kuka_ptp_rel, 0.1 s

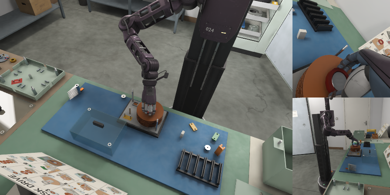R joints 34 57 -62 113 35 -49 38, 450 -173 107, 0 2 -100, 92 38 1, 47, tips 10 10 105, 20 68 106, 5 71 106, -12 65 103, -23 65 92. Torso joints 826. Base. Camera 987 -21 799, -63 -21 -74, -37 93 5

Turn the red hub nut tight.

PTP_REL {A1 -0.26, A2 -0.38, A3 0.32, A4 0.29, A5 -1.16, A6 -1.38, A7 1.62}
GRIP(32.4)
